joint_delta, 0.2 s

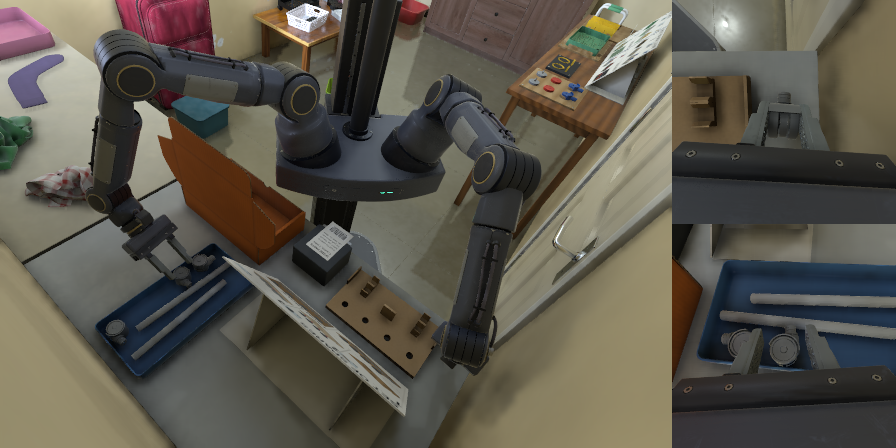R joints 57 53 -15 88 50 63 19, 334 -462 66, 41 61 -68, 83 -56 0, 47. L joints -8 81 -8 53 -32 73 -25, 562 191 60, -27 37 -89, 77 63 3, 31. Torso joints 585. Base. Camera 857 -229 868, -63 16 -76, 9 99 13

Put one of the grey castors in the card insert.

R499498500501500500501500 L541382544696499255537469 T499 B500500500
